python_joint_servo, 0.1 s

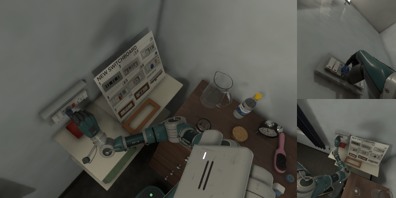R joints 36 17 -76 82 -98 -70 124, 599 75 200, 98 18 0, 0 -1 100, 12, tips 15 28 124, 15 65 125, 7 45 62, -10 43 56, -22 42 51. Torso joints 900. Base. Camera 151 142 1011, 31 -40 -86, -66 -74 11
arm.servo_j([0.625, 0.294, -1.326, 1.424, -1.703, -1.217, 2.156])
arm.gripper.move(0.012)
arm.move_thumb(0.015, 0.028, 0.124)
arm.move_index(0.015, 0.065, 0.125)
arm.move_middle(0.007, 0.045, 0.062)
arm.move_ring(-0.010, 0.043, 0.056)
arm.move_little(-0.022, 0.042, 0.051)
torso.move(0.900)
base.move(0.000, 0.000, 0.000)

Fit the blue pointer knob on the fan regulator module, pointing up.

arm.servo_j([0.630, 0.287, -1.324, 1.407, -1.703, -1.214, 2.165])
arm.gripper.move(0.000)
arm.move_thumb(0.016, 0.041, 0.120)
arm.move_index(0.017, 0.051, 0.121)
arm.move_middle(0.007, 0.044, 0.063)
arm.move_ring(-0.010, 0.044, 0.056)
arm.move_little(-0.021, 0.042, 0.051)
